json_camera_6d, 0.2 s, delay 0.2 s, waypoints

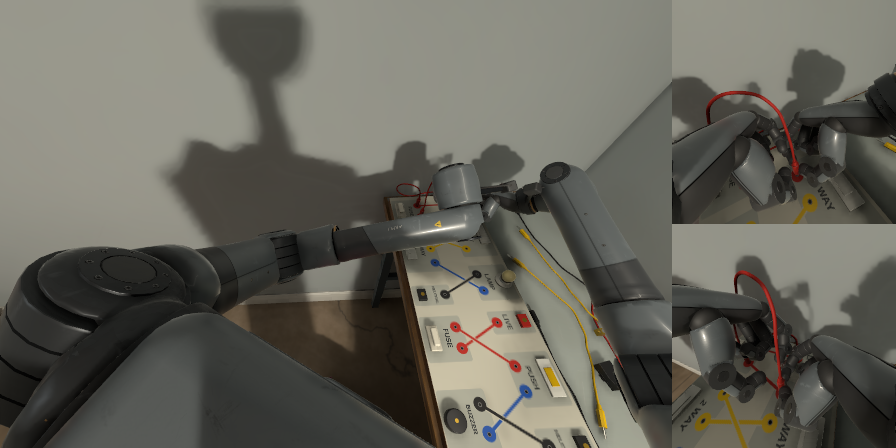R 326 -14 672, -61 64 47, -16 -68 71, 0, tips 17 36 108, 25 57 109, 6 45 63, -14 43 56. L 310 -33 651, 40 61 68, -2 76 -66, 9, tips 17 -28 107, 26 -64 109, 6 -43 75, -13 -40 66. Base. Head 28 52. Camera 1392, -2 -61 -79
{"right": {"position": [0.326, -0.014, 0.672], "rotation": [-0.779, -0.353, -0.519, -0.164, -0.684, 0.711], "gripper": 0.000, "thumb": [0.017, 0.036, 0.108], "index": [0.025, 0.057, 0.109], "middle": [0.006, 0.045, 0.063], "ring": [-0.014, 0.043, 0.056]}, "left": {"position": [0.310, -0.033, 0.651], "rotation": [0.915, -0.248, -0.319, -0.024, 0.755, -0.655], "gripper": 0.009, "thumb": [0.017, -0.028, 0.107], "index": [0.026, -0.064, 0.109], "middle": [0.006, -0.043, 0.075], "ring": [-0.013, -0.040, 0.066]}, "base": [0.000, 0.000, 0.000], "head": [0.490, 0.908]}

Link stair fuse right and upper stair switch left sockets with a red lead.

{"right": {"position": [0.326, -0.014, 0.672], "rotation": [-0.780, -0.352, -0.517, -0.163, -0.683, 0.712], "gripper": 0.000, "thumb": [0.019, 0.045, 0.103], "index": [0.024, 0.050, 0.105], "middle": [0.006, 0.045, 0.064], "ring": [-0.013, 0.042, 0.056]}, "left": {"position": [0.321, -0.030, 0.654], "rotation": [0.912, -0.251, -0.324, -0.024, 0.756, -0.654], "gripper": 0.006, "thumb": [0.017, -0.028, 0.107], "index": [0.025, -0.062, 0.109], "middle": [0.006, -0.043, 0.075], "ring": [-0.013, -0.040, 0.066]}, "base": [0.000, 0.000, -0.001], "head": [0.486, 0.908]}
